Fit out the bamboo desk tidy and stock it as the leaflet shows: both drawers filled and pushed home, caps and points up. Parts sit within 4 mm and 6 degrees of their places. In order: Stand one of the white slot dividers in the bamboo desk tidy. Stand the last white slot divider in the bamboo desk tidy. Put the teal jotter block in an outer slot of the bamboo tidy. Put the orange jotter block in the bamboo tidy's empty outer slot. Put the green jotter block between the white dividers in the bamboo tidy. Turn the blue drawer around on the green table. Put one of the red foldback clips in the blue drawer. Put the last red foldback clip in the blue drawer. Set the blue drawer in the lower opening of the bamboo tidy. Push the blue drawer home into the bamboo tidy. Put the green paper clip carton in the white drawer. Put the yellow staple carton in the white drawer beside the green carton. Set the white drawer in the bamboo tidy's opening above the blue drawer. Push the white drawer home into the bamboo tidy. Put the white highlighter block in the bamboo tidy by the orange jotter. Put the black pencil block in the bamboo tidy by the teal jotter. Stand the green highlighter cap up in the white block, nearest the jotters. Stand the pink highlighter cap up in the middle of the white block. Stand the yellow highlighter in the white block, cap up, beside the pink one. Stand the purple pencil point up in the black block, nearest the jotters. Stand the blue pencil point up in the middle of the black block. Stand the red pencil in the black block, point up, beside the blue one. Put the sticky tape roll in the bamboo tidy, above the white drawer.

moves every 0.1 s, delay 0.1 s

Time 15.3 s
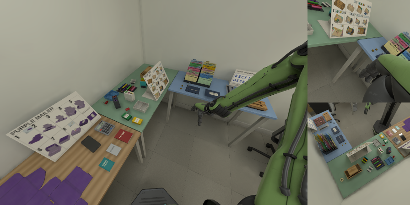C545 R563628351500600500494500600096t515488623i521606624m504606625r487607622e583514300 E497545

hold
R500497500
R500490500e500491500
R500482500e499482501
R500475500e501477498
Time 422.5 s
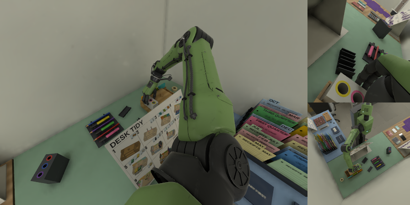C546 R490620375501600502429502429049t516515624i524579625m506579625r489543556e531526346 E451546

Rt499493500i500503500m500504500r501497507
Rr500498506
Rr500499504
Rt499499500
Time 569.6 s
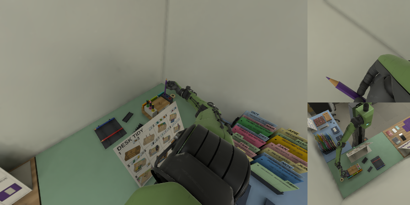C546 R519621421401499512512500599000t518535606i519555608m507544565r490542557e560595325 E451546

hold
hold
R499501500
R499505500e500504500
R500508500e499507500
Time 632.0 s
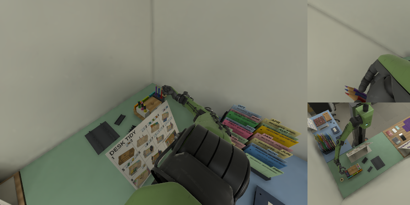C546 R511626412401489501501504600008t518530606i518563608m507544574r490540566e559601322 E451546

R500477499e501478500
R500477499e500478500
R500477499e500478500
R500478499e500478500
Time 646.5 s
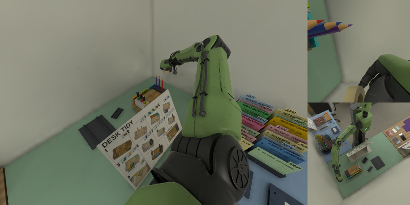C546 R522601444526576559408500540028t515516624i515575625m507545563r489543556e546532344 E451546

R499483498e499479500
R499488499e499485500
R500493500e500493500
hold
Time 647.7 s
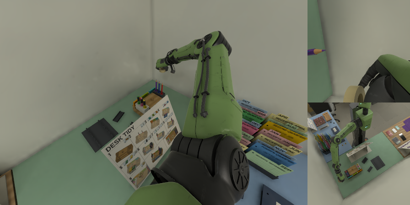C546 R510597440518576562404501526028t515516624i515575625m507545563r489543556e546529343 E451546

R457480471499478500500
R460485466499477501500
R464491461500476501500
R470500456500475501500
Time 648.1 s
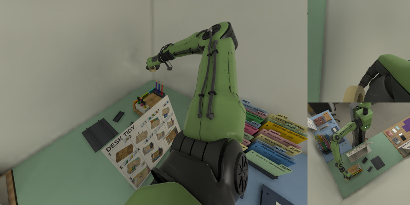C546 R491590427497576565400501494028t515516624i515575625m507545563r489543556e547523341 E451546

R477509454500475501500
R488524456500478501500
R497536461500482501500
R507545469499487501500
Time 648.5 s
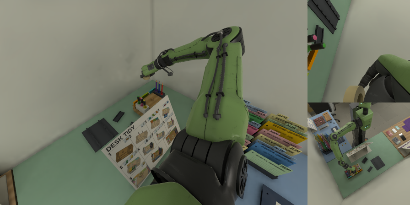C546 R482597408474576560408501460028t515516624i515575625m507545563r489543556e553525340 E451546

R514549475499492501500
R519549480
R521546482
R518535486
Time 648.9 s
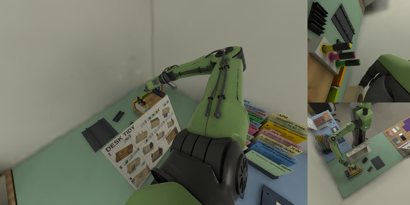C546 R488618397467576557413499451028t516516624i515575625m507545563r489543556e561538338 E451546

R512522491
R506511496
R502504499499500499500
R500500500
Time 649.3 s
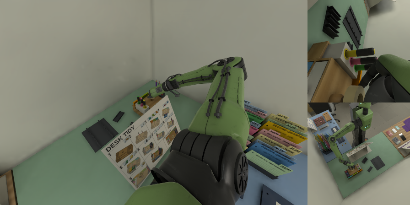C546 R493627394468576557413499451028t516516624i515575625m507545563r489543556e566546337 E451546

hold
hold
hold
R499500502501501499500
R498500503502502498500
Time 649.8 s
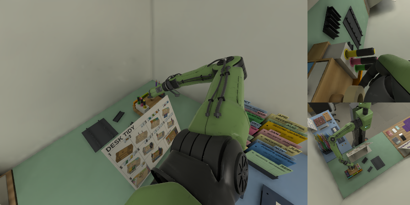C546 R493627394468576556413499451028t516516624i515575625m507545563r489543556e565545337 E451546

hold
hold
R499500500
hold
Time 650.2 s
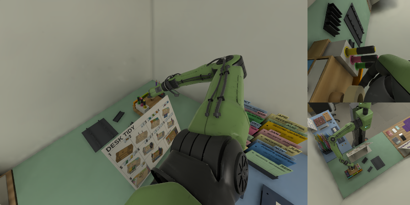C546 R493627395471576558412502453028t516516624i515575625m507545563r489543556e565544337 E451546

hold
R500504500e500504500
R500511500e500510500
R500515500e500514500
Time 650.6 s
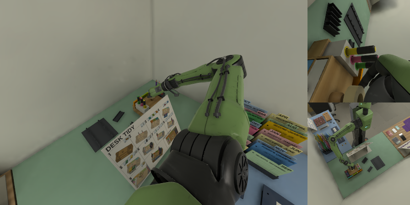C546 R492626395470576558412502453028t516516624i515575625m507545563r489543556e565544337 E451546

R500512500e500512500
R499505500
hold
Rt500518497
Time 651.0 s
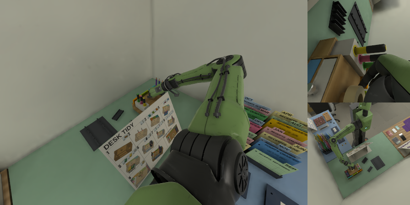C546 R492626395470576558412502453028t516516624i515575625m507545563r489543556e565544337 E451546

hold
R500500500
R500501500
R500505500e500504500
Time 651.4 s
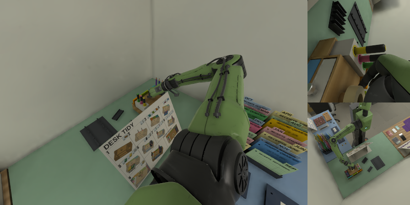C546 R492626395470576558412502453028t516516624i515575625m507545563r489543556e565544337 E451546

R500511500e500510500
R500513500e500512500
R500508500e500508500
R499502500
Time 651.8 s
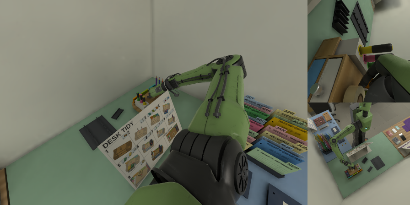C546 R492627395470576558412502453028t515516624i515575625m507545563r489543556e565544337 E451546

hold
hold
Rt500517497i502483497
Rt500508499i501492499
Rt500499500i500501500
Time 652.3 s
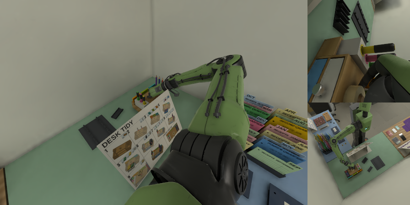C546 R492626395470576558412502453031t515515624i515576625m507545563r489543556e565544337 E451546

Rt500498500i500502500
Rt500497500i500503500
Rt500497500i500503500
Rt500494500i500507500m500499503r500499503
Rt500496500m500499507r500499505
Ri500505500m500498507r501499505
Rm500500506r501499506
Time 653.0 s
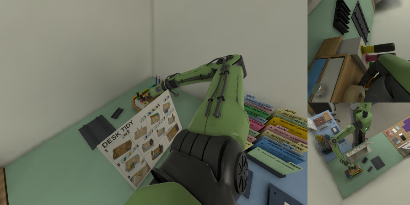C546 R492626395470576558412502453039t515509624i515582625m507544566r489542559e565544337 E451546

Rm500500505r500499505
Rr500499504
hold
hold
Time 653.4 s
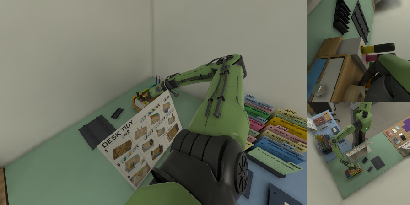C546 R492626395470576558412502453040t515509624i515584625m507543574r490540566e565544337 E451546

hold
R500497500e500497500
R500493500e500492500
R500488499e500487500
R500483499e500483500
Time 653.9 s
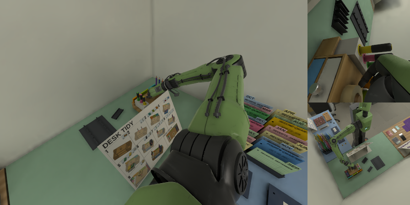C546 R492626395470576558412502453040t515509624i515584625m507543574r490540566e565545337 E451546

R500479499e500480500
R500476500e499478500
R500473500e499476501
R500473499e499476501
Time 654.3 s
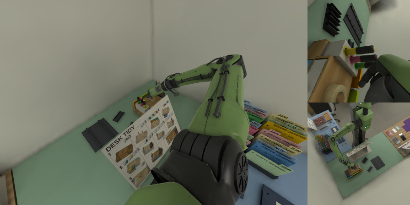C546 R492626395470576558412502453040t515509624i515584625m507543574r490540566e565545337 E451546

R501475499e499477500
R501477498501501499500e500478500
R501478498e500478500
R501476498e500478500
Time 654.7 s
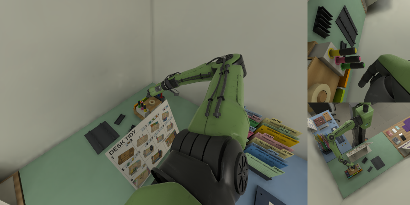C546 R492625395470576558412501452040t515509624i515584625m507543574r490540566e564544337 E451546

R501475498e500478500
R501475498e500478500
R502476498e500478500
R502476498e500479500
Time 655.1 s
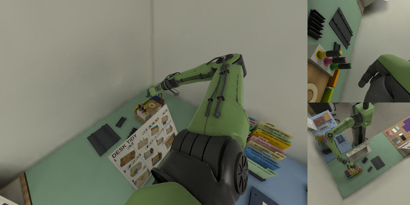C546 R492625395470576558412501452040t515509624i515584625m507543574r490540566e564545337 E451546

R502477498e500479500
R501476498e500478500
R501476498e500478500
R501476498e500478500
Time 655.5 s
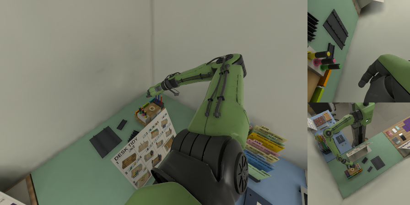C546 R492625395470576558412502452040t515509624i515584625m507543574r490540566e564545337 E451546

R501476498e500478500
R501476498e500478500
R501476498e500479500
R501476498e500479500
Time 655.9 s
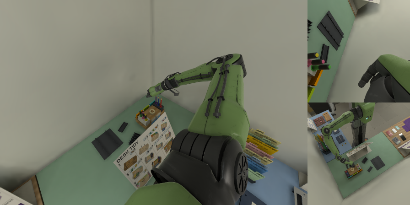C546 R492625395470576558412502452040t515509624i515584625m507543574r490540566e564545337 E451546

R501478498e500479500
R501481498e501480499
R501486499e501485499
R501491499e501491500
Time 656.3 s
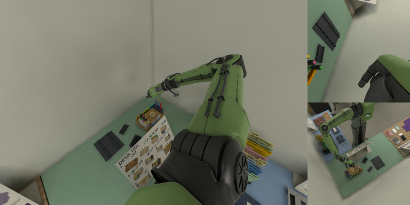C546 R492626395471576558412502453040t515509624i515584625m507543574r490540566e565545337 E451546

R500496500
hold
hold
hold
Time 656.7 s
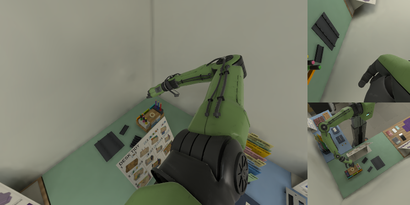C546 R492627395471576558412502453040t515509624i515584625m507543574r490540566e565544337 E451546

hold
hold
hold
hold
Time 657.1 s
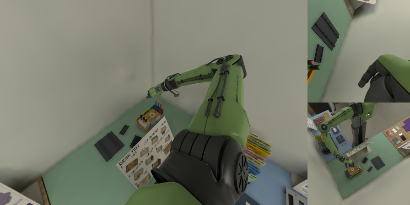C546 R492627395471576558412502453040t515509624i515584625m507543574r490540566e565544337 E451546

hold
hold
hold
hold
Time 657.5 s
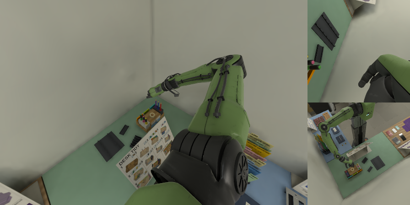C546 R492627395471576558412502453040t515509624i515584625m507543574r490540566e565544337 E451546

done
